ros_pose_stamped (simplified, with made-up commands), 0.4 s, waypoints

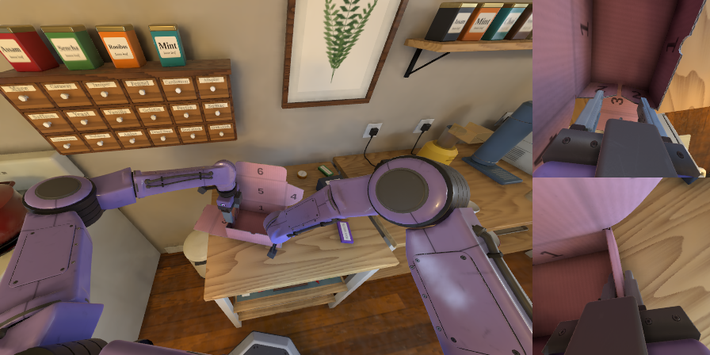R 514 -7 32, 53 -8 -85, -10 -99 3, 16. L 522 198 82, 1 0 -100, -100 8 -1, 61. Base. Camera 128 11 662, 72 10 -69, 13 -99 0
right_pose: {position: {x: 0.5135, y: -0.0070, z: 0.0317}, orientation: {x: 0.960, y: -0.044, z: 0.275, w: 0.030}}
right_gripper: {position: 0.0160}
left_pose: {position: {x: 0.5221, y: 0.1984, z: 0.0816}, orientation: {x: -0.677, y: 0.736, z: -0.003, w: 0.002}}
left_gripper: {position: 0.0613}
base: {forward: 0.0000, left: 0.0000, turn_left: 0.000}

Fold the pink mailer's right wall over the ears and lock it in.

right_pose: {position: {x: 0.5162, y: -0.0104, z: 0.0233}, orientation: {x: 0.961, y: -0.044, z: 0.272, w: 0.037}}
right_gripper: {position: 0.0078}
left_pose: {position: {x: 0.5233, y: 0.1997, z: 0.0725}, orientation: {x: -0.675, y: 0.737, z: -0.002, w: 0.002}}
left_gripper: {position: 0.0619}
